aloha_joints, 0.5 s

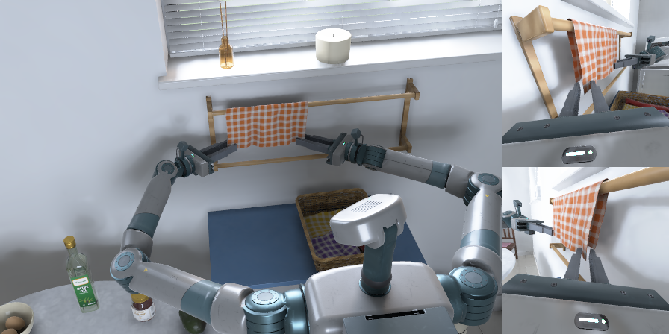R joints 88 33 -86 91 43 -4 45, 805 32 339, 57 82 0, 82 -57 0, 19. L joints 73 55 -58 81 140 -38 -59, 799 273 345, 57 -82 -6, -82 -57 0, 25. Torso joints 604. Base. Camera -752 311 1364, 81 -5 -58, -10 -99 -5
[1.271, 0.957, -1.005, 1.416, 2.438, -0.668, -1.028, 0.20, 1.533, 0.582, -1.502, 1.592, 0.746, -0.067, 0.789, 0.15, 0.604, 0.000, 0.000, 0.000]

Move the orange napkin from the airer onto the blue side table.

[1.276, 0.953, -1.010, 1.414, 2.431, -0.667, -1.022, 0.00, 1.526, 0.573, -1.489, 1.587, 0.741, -0.082, 0.787, 0.00, 0.604, 0.000, 0.000, 0.000]
